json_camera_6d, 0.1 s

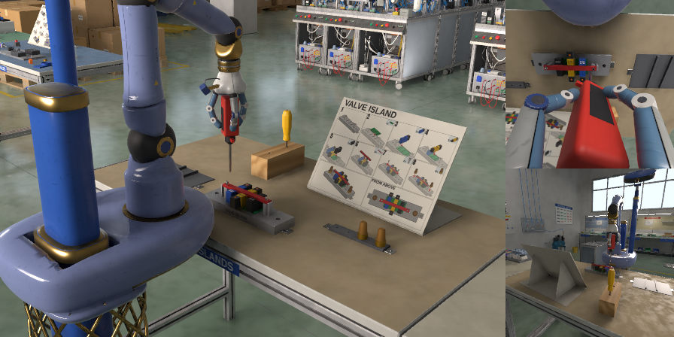R -61 -122 1626, 1 92 38, -28 -36 89, 40, tips 0 -25 145, 27 15 146, -24 14 146. Base. Camera 716, 0 -93 -36
{"arm": {"position": [-0.061, -0.122, 1.626], "rotation": [-0.960, 0.115, -0.257, -0.281, -0.362, 0.889], "gripper": 0.040, "thumb": [0.000, -0.025, 0.145], "index": [0.027, 0.015, 0.146], "middle": [-0.024, 0.014, 0.146]}, "base": [0.000, 0.000, 0.000]}

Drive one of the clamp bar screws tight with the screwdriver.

{"arm": {"position": [-0.066, -0.108, 1.616], "rotation": [-0.967, 0.096, -0.237, -0.256, -0.350, 0.901], "gripper": 0.025, "thumb": [0.000, -0.002, 0.134], "index": [-0.008, -0.002, 0.126], "middle": [0.010, 0.000, 0.126]}, "base": [0.000, 0.000, 0.000]}
